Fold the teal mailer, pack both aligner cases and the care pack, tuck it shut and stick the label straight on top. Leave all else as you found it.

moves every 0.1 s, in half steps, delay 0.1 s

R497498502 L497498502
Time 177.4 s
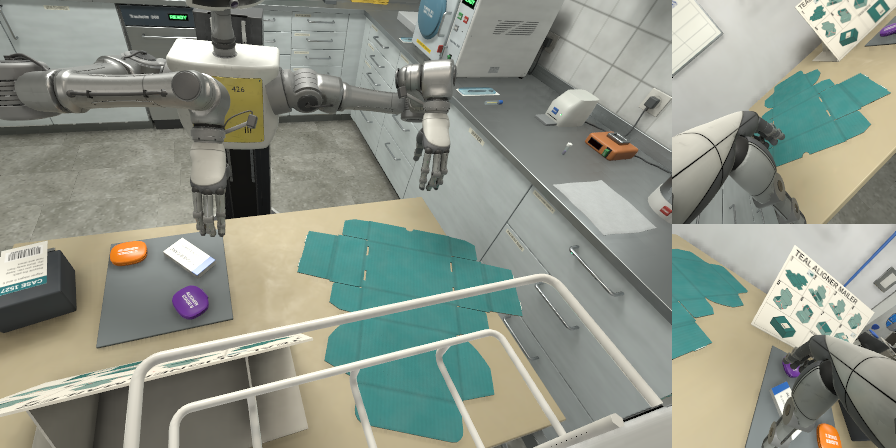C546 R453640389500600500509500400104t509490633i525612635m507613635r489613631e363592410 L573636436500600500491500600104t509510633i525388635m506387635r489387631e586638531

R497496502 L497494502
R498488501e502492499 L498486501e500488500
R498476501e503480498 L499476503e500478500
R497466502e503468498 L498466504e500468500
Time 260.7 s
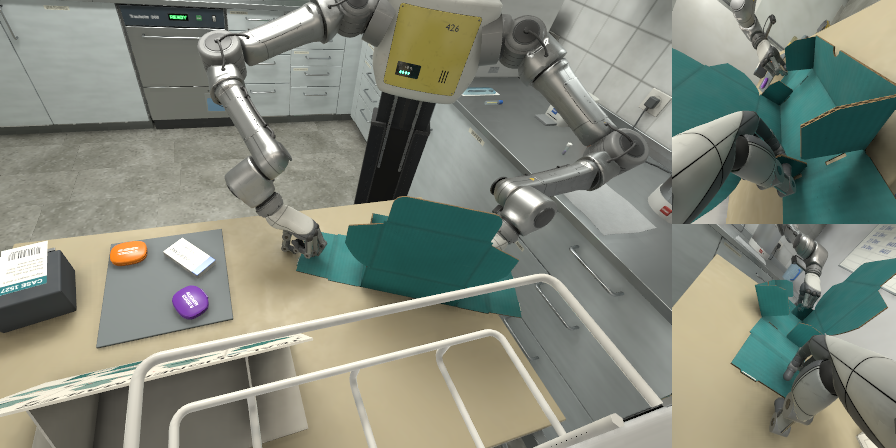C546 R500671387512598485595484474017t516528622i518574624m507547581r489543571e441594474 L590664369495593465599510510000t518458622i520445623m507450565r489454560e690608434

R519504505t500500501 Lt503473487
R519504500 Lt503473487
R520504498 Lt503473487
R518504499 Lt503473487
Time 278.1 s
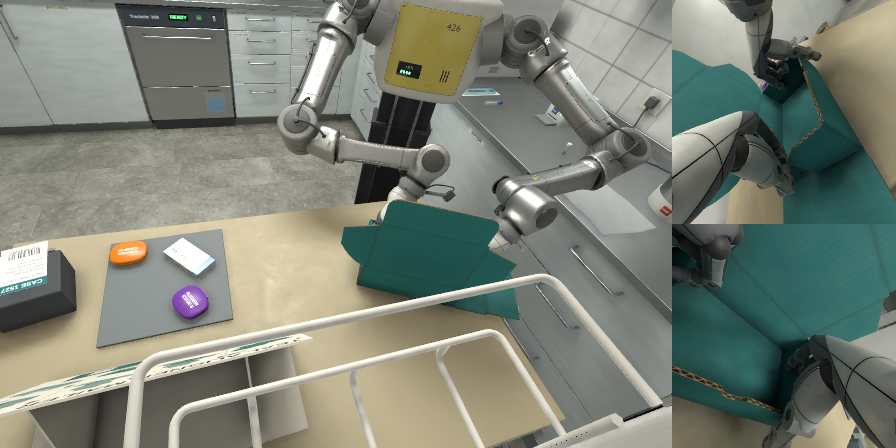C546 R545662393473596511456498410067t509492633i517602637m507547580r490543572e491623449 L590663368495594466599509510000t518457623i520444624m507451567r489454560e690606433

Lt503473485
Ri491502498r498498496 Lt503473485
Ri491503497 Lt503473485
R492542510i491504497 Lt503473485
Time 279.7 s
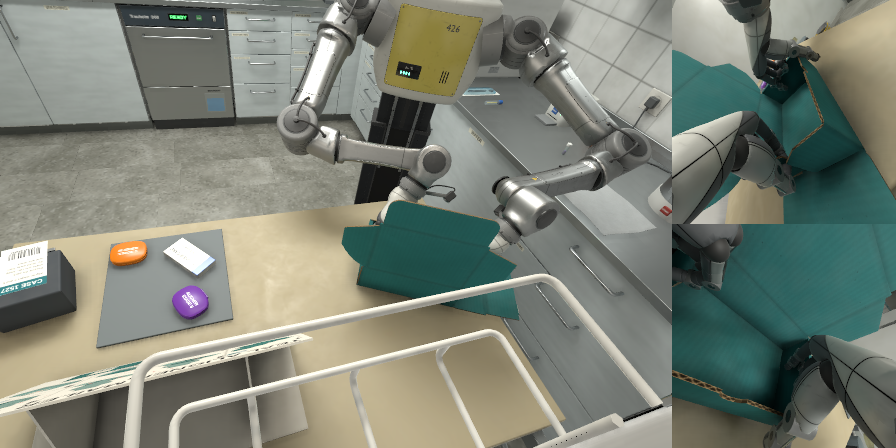C546 R546662393473595513455500411065t509494633i517603636m507547580r489543571e491622448 L590663368495594466599509510000t518457623i520444624m507451567r489454560e690607433

Rr499499497 Lt503473486
Ri490504497 Lt503473486
Lt503474485
Ri491503498r500500497 Lt503474485
Lt503474485
Ri491502498 Lt503474486
Ri491501498r500499498 Lt503474486
R492522510i492501498r500499499 Lt503474486
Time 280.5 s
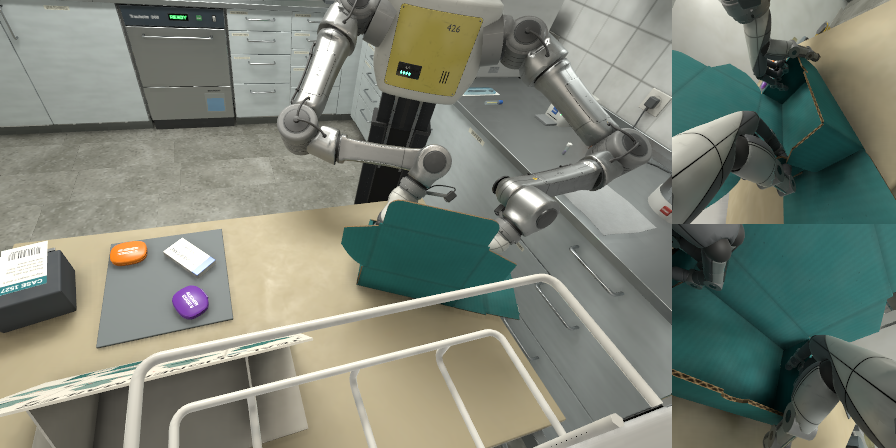C546 R546662393474595514455501411065t509494633i516603636m507547580r489544570e491622448 L590663368495594466599509510000t518457623i520444624m507451567r489454560e690607433

Ri492501499 Lt503474486
Ri492500499 Lt503474486
Ri493500499r499499499 Lt503474486
Lt503474486
Lt503474486
Ri493499499 Lt503474486
Rr499499499 Lt503474486
Ri494499499 Lt503474486
Lt503474485
Lt503474485
Ri494498500 Lt503474486
Rr500499499 Lt503474486
Ri494497500 Lt503474486
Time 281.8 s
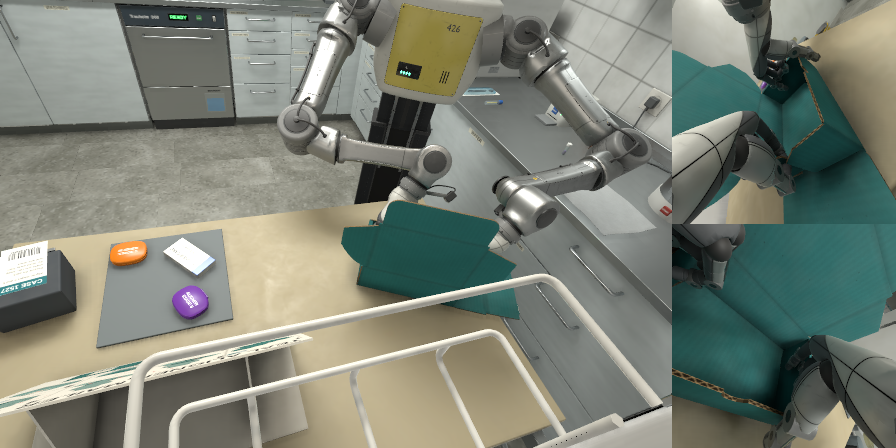C546 R546662393473595514455500411065t509494633i516604636m507547580r489543571e491622448 L590663368495594466599509510000t518457622i520444624m507451567r489454560e690606433

Lt503474486
Lt503474486
Ri495498499 Lt503474486
Lt503474486
Ri495499499 Lt503474486
Ri495498500 Lt503474486
Rr499500499 Lt503474486
Ri495497500 Lt503474486
Lt503474485
Lt503474485
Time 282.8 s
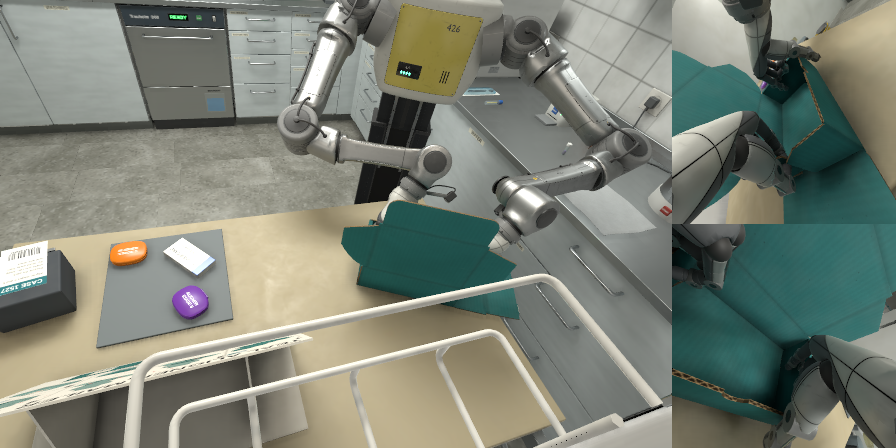C546 R546662393473595513455500411065t509494633i516603636m507547580r489543571e491622448 L590663368495594466599509510000t518457623i520444624m507451567r489454560e690606433

Lt503474486
Lt503474486
Ri496497500r500500499 Lt503474486
Lt503474486
Lt503474486
Lt503474485i505525480
Lt503474485
Ri496496500 Lt503474486
Lt503474486
Lt503474486
Lt503474486
Rr499499500 Lt503474486
Lt503474486
Lt503474486
Ri497496500 Lt503474486
Lt503474486
Ri497495501 Lt503474486
Rr500500499 Lt503474486
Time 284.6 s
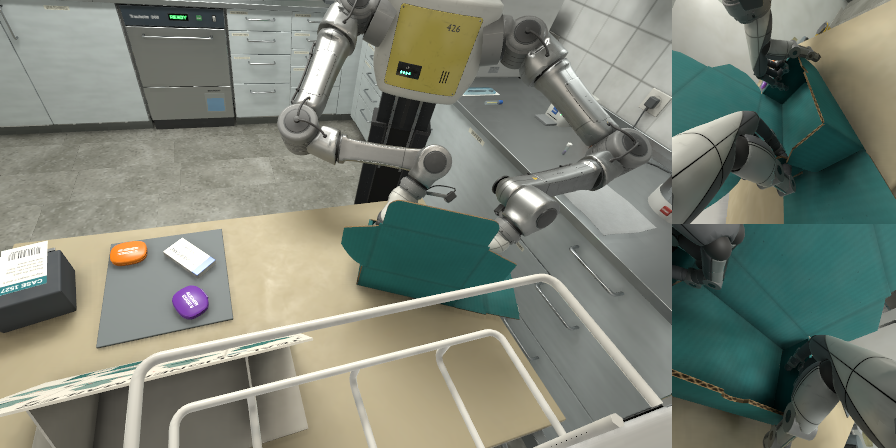C546 R546662393473595514455500411064t509494633i516602636m507547580r489543572e491622448 L590663368495594466599509510000t518457622i520444624m507451567r489454560e690606433

Lt503474486
Lt503474486
Ri497498500 Lt503474486
Ri497499499 Lt503474486
Ri497500499 Lt503474486
Ri497501499 Lt503474486
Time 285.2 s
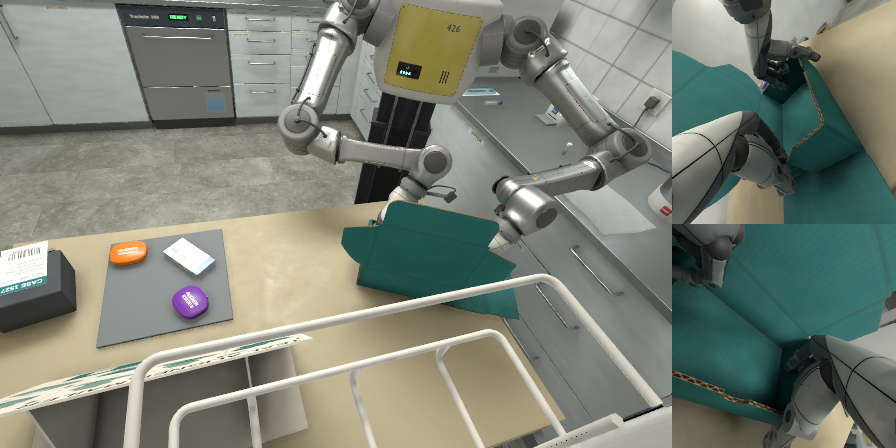C546 R546662393473595514454500411064t509494633i516601637m507547580r489543572e491622448 L590663368495594466599509510000t518457622i520444624m507451567r489454560e690606433

Lt503474486
Lt503474486
Lt503474486
Lt503474486
Lt503474486
Lt503474486
Lt503474486
Rr500499498 Lt503474486
Lt503474486
Lt503474486
Ri498501499 Lt503474486
Lt503474486
Ri498502500 Lt503474486
Ri498501500 Lt503474486
Lt503474486
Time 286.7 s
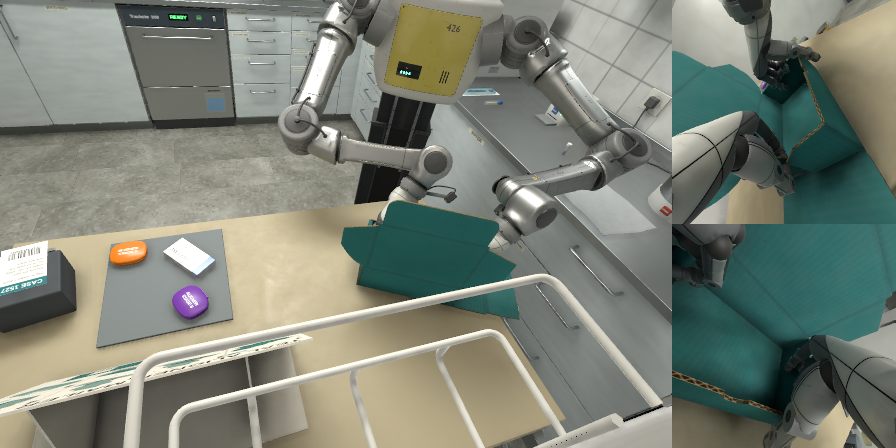C546 R546662393473595514454500411064t509494633i516601637m507547580r489543571e491622448 L590663368495594466599509510000t518457622i520444624m507451567r489454560e690606433

Lt503474486
Lt503474486
Lt503474486
Lt503474486
Ri498502499 Lt503474486
Lt503474486
Ri498502500 Lt503474486
Lt503474486
Rr499499499 Lt503474486
Lt503474486
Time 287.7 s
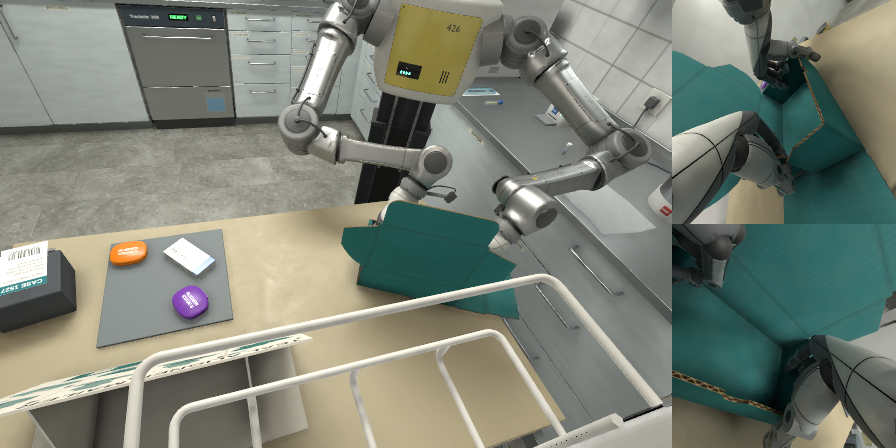C546 R546662393473595514454500411064t509494633i516601637m507547580r489543571e492622448 L590663368495594466599509510000t518457622i520444624m507451567r489454560e690606433

Ri499503499 Lt503474486
Ri498505498r500500498 Lt503474486
Lt503474486
Ri498506498 Lt503474486
Lt503474486
Lt503474486
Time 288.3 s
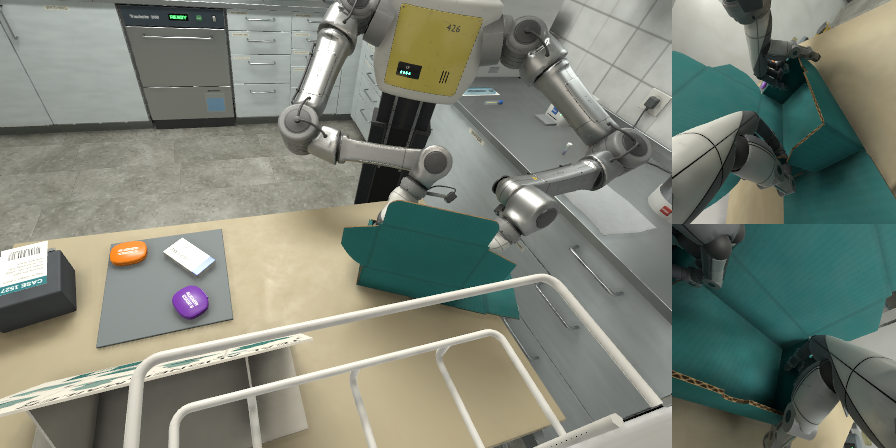C546 R546662393473595514454500411064t509494633i517602636m507547580r489544572e492622448 L590663368495594466599509510000t518457622i520444624m507451567r489454560e690606433

Lt503474486
Ri498504499 Lt503474486
Lt503474486
Rr500499499 Lt503474486
Ri498503499 Lt503474486
Lt503474486
Ri498502500 Lt503474486
Lt503474486
Lt503474486
Ri498502499r500499498 Lt503474486
Lt503474486
Ri498503499 Lt503474486
Lt503474486
Lt503474486
Lt503474486
Lt503474486
Lt503474486
Ri498504499 Lt503474486
R496518505 Lt503474486
R504508500e502490492 Lt503474486
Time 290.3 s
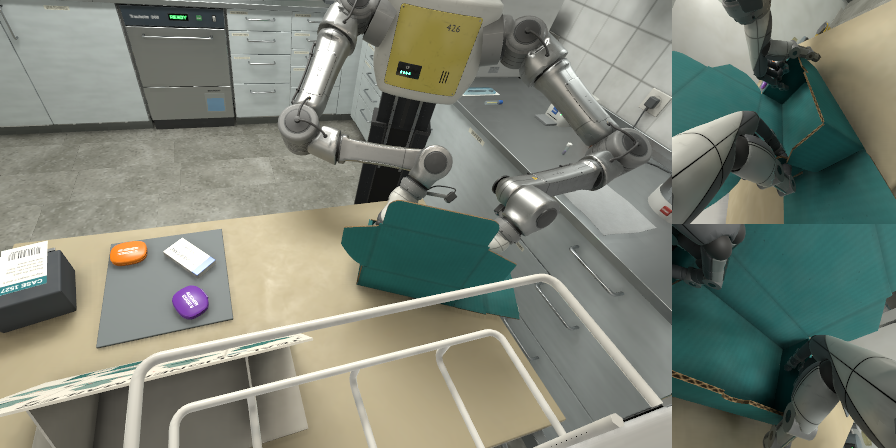C546 R546662393473595514454500411064t509494633i517602637m507547580r489543571e492622448 L590663368495594466599509510000t518457622i520444624m507451567r489454560e690606433

R512496497e503474482 Lt503474486
R510486497e498462478 L500500500t503474486
R504470500i500504499e493452476 Lt502484493i503516489
R502456503t499497500i501506499r500500501e489440474 Lt500497499i500503498
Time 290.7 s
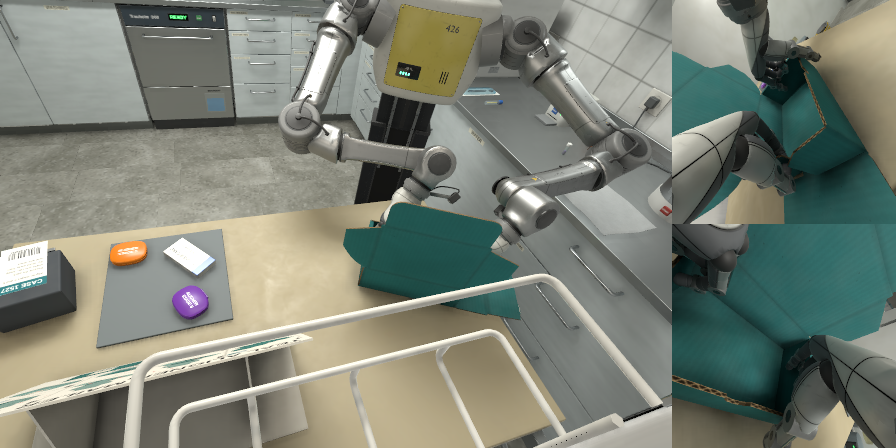C546 R547661392474595516454502411066t509494633i515605636m507547580r489543570e492617445 L590663368495594467599509510000t518457622i520444624m507451567r489454560e690607433

R502450503t499496500i501506499r500501501e491434473 Lt500501500i500499500
R503448501i501504499e493432474
R506452499501492497500t501507501i500494501r500501501e487424475 Lt500501500i500499500
R507460491501470495500t502512501i500490501e470410481 Li500499500
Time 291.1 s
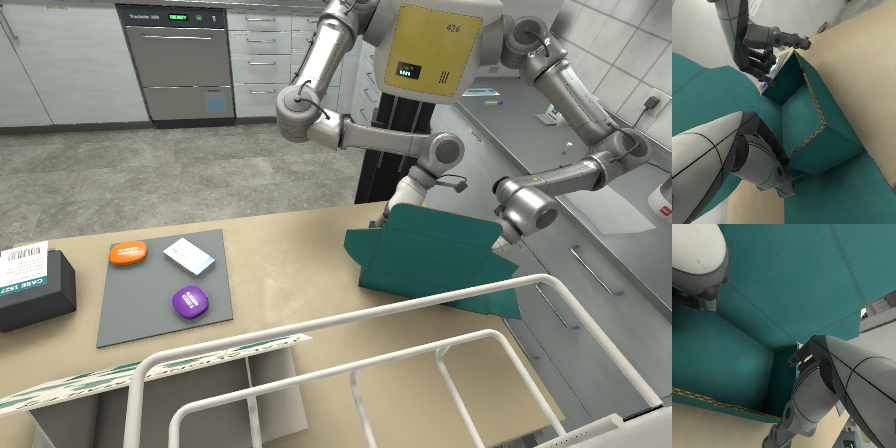C546 R548652392475595516453502412073t509490633i516612634m507547580r489543571e490604439 L590663368495594467599509510000t518459623i520443624m507451567r489454560e690606433

R508470486504452491500t502513501i500490500e454404490 L498492504t500503500i500496500
R509476483504444488500t502510500e453430503 L495470503t499508499i499490499m500500502r500502504
R511482484504442488500t500504500i500494499 L495444503502502499500t498511499i498489500m500502508r500503507
R512486481504442488500t501504499i500497500e456496520 L495418503505506501500i498490500m500501509r500502508
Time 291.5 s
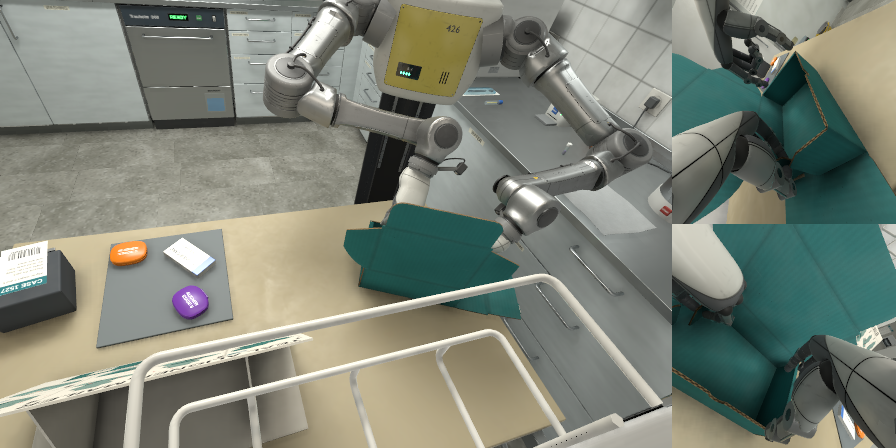C546 R551645389476596510481506402053t511504634i516599636m507547580r489544571e483587437 L590661368495594467599509510002t517463623i520438624m507451568r489454561e690606433

R514494480503442486500t500502500 L507410503508508502500t500501500i499499500m500502508r500501506
R514502480503442486500t501512500i501490501m500500498r500500498 L535426504511508503500t500501500i500499500m499500505r500500504
R513510483503442486500t500501499i500498499m500501500r500499500 L566454500511510503500t500503500i500497500m499500503r500500503
R512520488503442486500t500507499i500493500m500500499r500500499 L585490498512510504500
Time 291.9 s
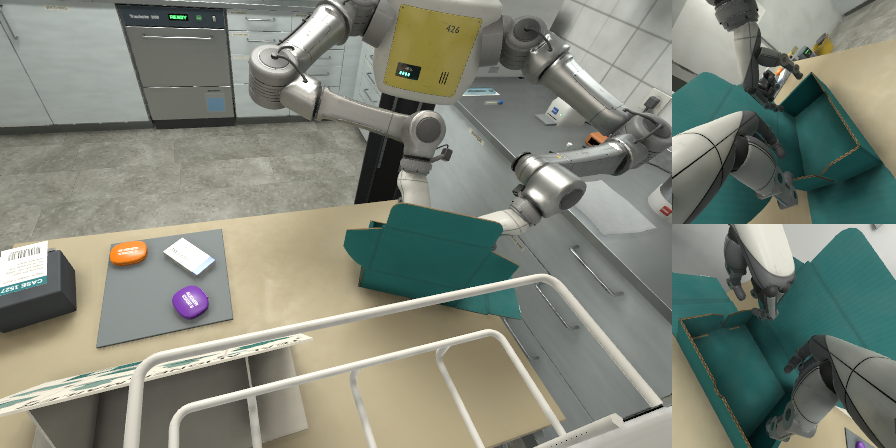C546 R554644384480598504522509403045t512509634i516594636m507547580r489544571e475586440 L592645368492596471599510506011t516469622i518431623m507454578r489457569e694593431

R507526491502442487500t499495499i499504498m500500501r500500501 L593520495514510503500t500502500m500500501
R501530495502442487500i500503499 L591540492513510502500m500500501
R496532498503442486500 L585548486511510503500
R494532501503442486500e483490510 L581556487511508503500
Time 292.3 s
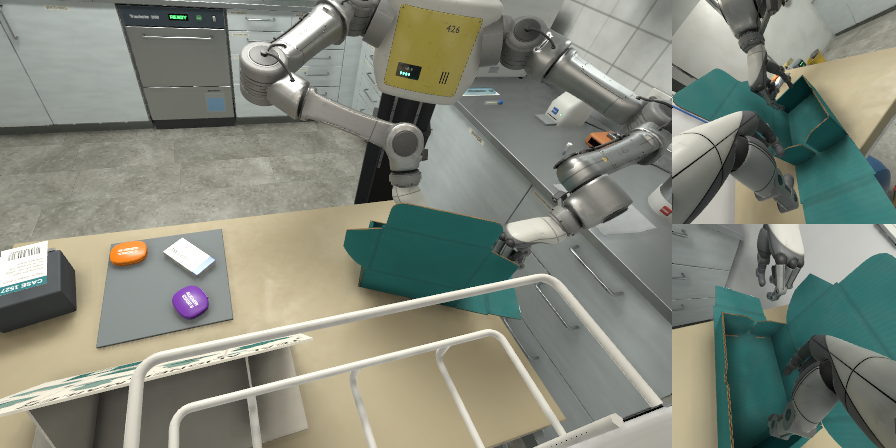C546 R556649382487599500560508421043t512510633i516592634m507547580r489544571e469586444 L610648367488597480599512500016t516473622i518427624m506453580r489456571e702588436

R494532501503444486500e494482501 L574558488513508502500
R495532503503442486500e507480491 L562556491511508503500
R494532501503448489500e513494490 L545554494508506502500
R496530500501460490500e517510490 L524548497
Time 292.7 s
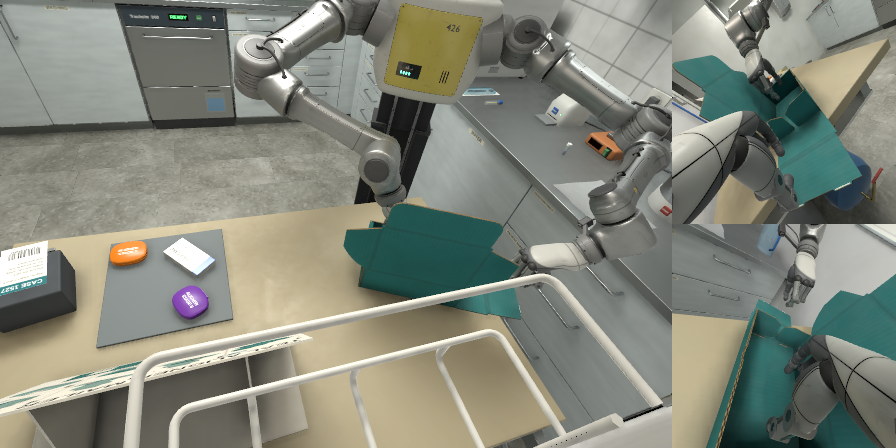C546 R556656382495600500588504452046t512508633i516594634m507547580r489544571e467583445 L626660365484598488599515495016t516473622i518427624m506453580r489456571e703593439

R497530502503474493500 L509538499502502503500
R498528504501486497500 L504528502501502518500
R498522504 L505522504501502525500
R500516504500500500500 L504520502500502516500
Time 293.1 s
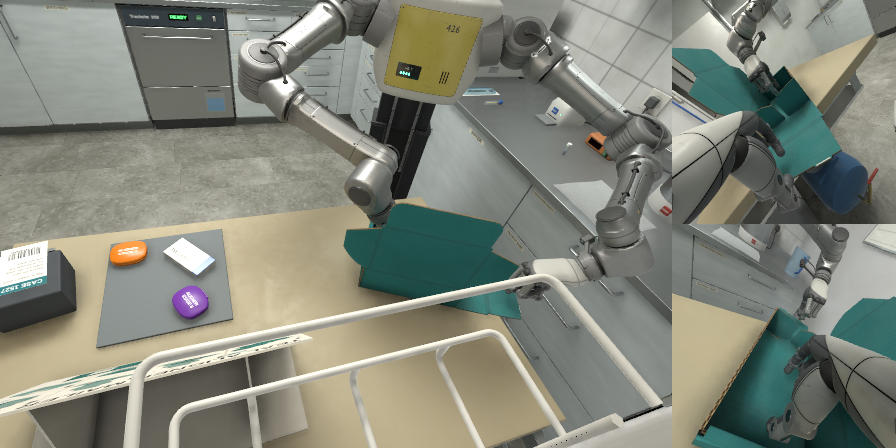C546 R556662382500600500596500472046t512508633i516594634m507547580r489544571e469585444 L629668364478597492597522493016t516473622i518427624m506453580r489456571e701600439

R499514503 L499514503
R499522503 L497506502
R498526504
R498524504
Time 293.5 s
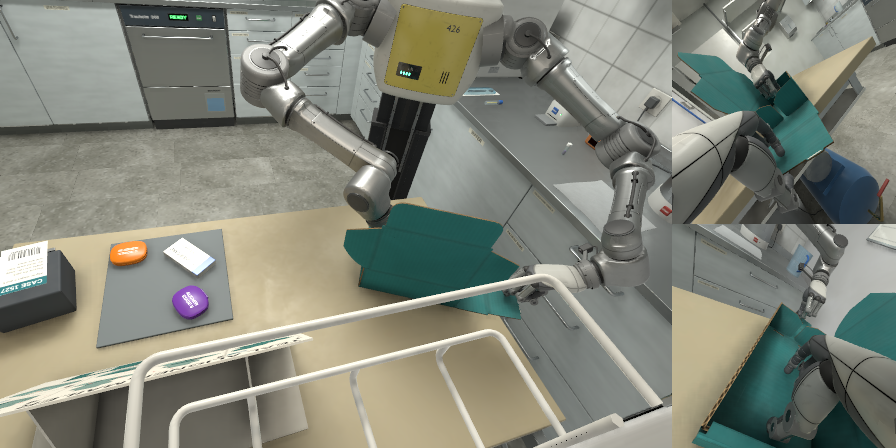C546 R556667382500600501596500472046t512508633i516594634m507547580r489544571e470588444 L629672364471595492595529492016t516473622i518427624m506453580r489456571e699605440

R498522501
R497530502
R497536502
Ri500501501
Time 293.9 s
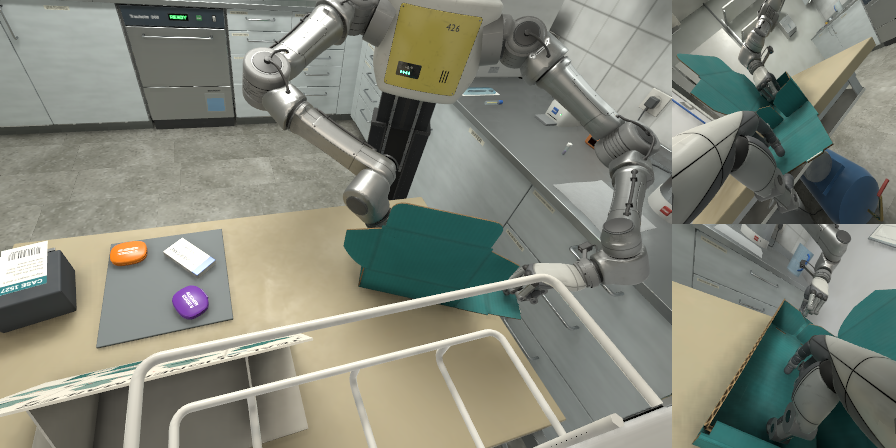C546 R556668382500600500596500472046t512507633i516593634m507547580r489544571e471590444 L629671365471595492596528492016t516473622i518427624m506453580r489456571e699605440

hold
R495536503t500502500
hold
Ri499502501
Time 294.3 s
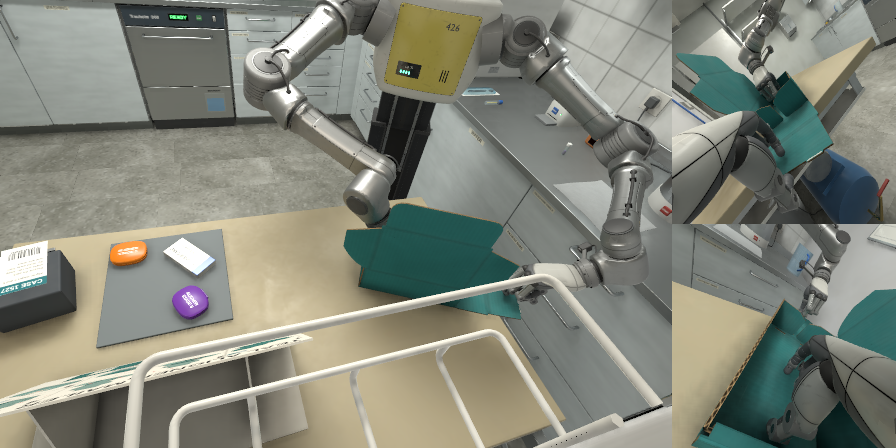C546 R556668382500600500596499472047t512507633i516592634m507547580r489544571e471590444 L629671365471595492596528492016t516473622i518427624m506453580r489456571e699605439

Rt500503501
Ri499503501
L498500497
hold
Rt501504500
Rt501505500i500505500
Ri499505500 L497500499
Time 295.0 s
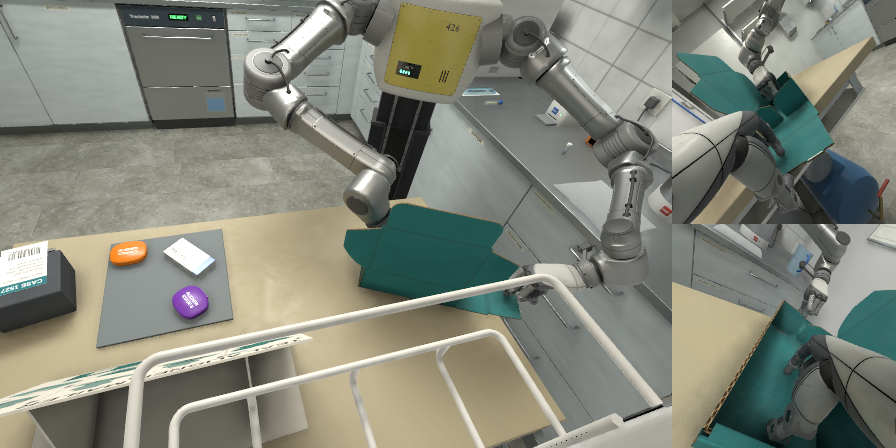C546 R556668382501600500596499472047t511507633i516592635m507547580r489544571e471590444 L629671365471595492596528492016t516473622i518427624m506453580r489456571e698605439

Ri499505500 L498500501
Ri499505500 L498500504
L495502503
Rt501505501 L492502502
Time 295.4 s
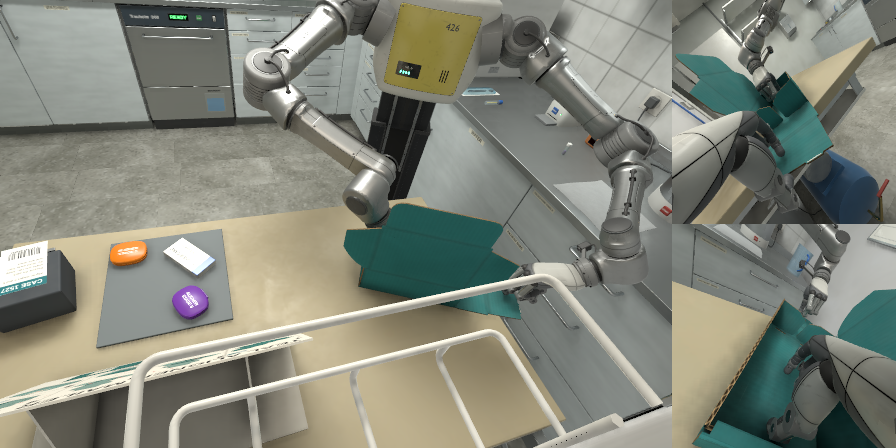C546 R556668382500600500596500472046t512508633i516593634m507547580r489544571e471590444 L629671365471595492596528492016t516473622i518427624m506453580r489456571e699605439

L489500502
L488500500
L490496499
Ri499505501 L488490500
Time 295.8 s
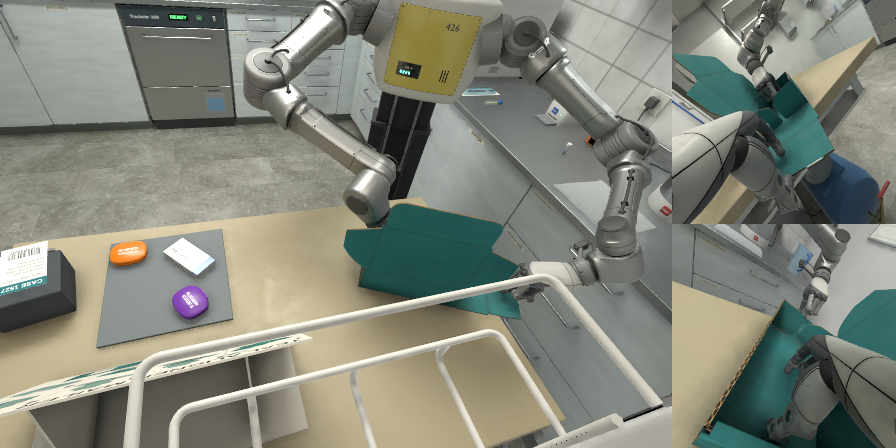C546 R556668382500600500596500472046t512508633i516593634m507547580r489544571e471590443 L627671366471595492596528492018t516474622i518427624m506453580r489456571e699605440

Ri499506501 L488484500499500498500
L488482500499498494500t501496500e505478492
Rt501506500 L486478499501498490500t501494500
Rt501507500i499507500 L484470500500498488500
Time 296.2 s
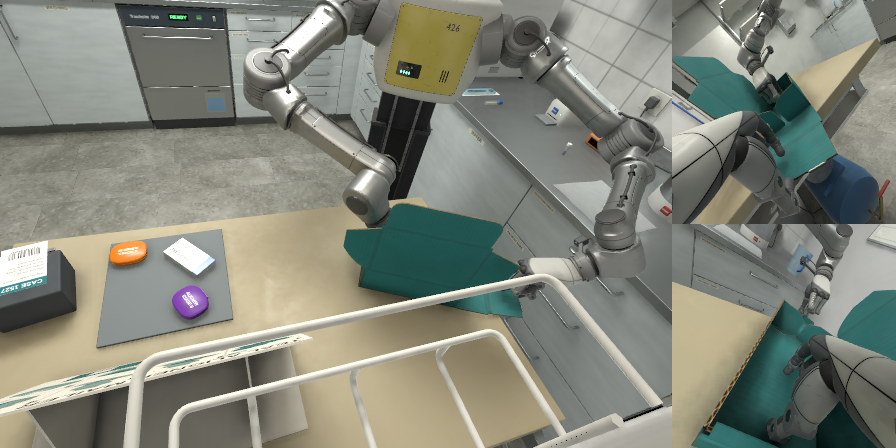C546 R556668382501600500596499472046t512507633i516592635m507547580r489544571e471590444 L626668366474596491596525493021t515477623i518427624m506453580r489456571e700603439

Ri499508500 L478466502499500487500t501492499
L472464503499500487500t502490499
L463466504501500490500t502489498
Ri498508499 L454468504t502488498
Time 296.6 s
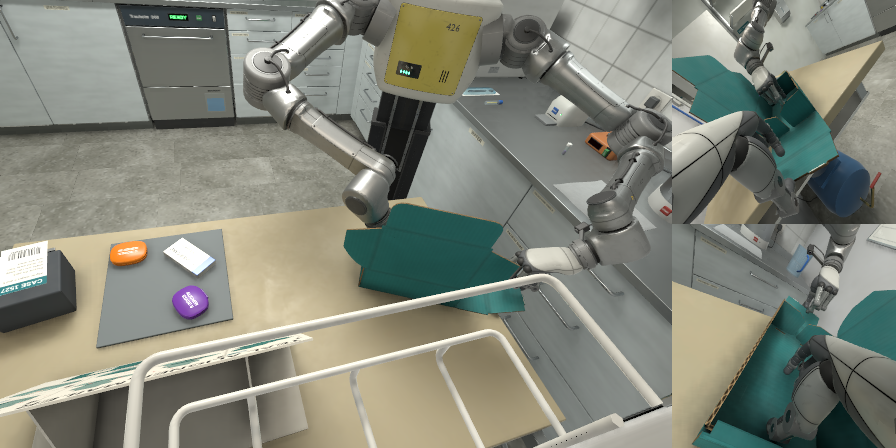C546 R556668382501600500596499472046t512508633i516593635m507547580r489544571e471590444 L623661366483598490598516493021t515477623i518427624m506453580r489456571e701596437

L444474508
Rt501507500 L441484510500500500500t502487498
L436496510e480498482
Rt501507501i499508500 L438504509t501492499e477504481
